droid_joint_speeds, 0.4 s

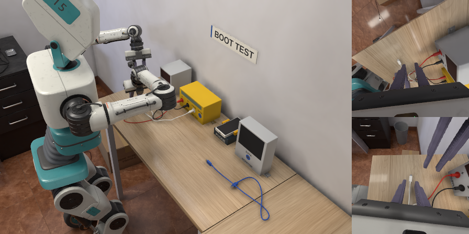R joints 91 5 -102 96 -94 47 7, 385 179 54, 4 52 -85, 100 -7 0, 30. L joints 61 57 -53 97 -81 93 115, 450 241 88, -8 -41 -91, 98 -20 0, 30. Torso joints 331. Base. Camera -68 -1217 1109, 34 69 -63, 90 -44 0

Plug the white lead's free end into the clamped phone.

[-0.01, -0.02, -0.01, -0.02, -0.01, -0.01, 0.00, 0.77, 0.00, 0.00, 0.00, 0.00, 0.00, 0.00, 0.00, 0.76, 0.000, 0.000, 0.000, 0.000]
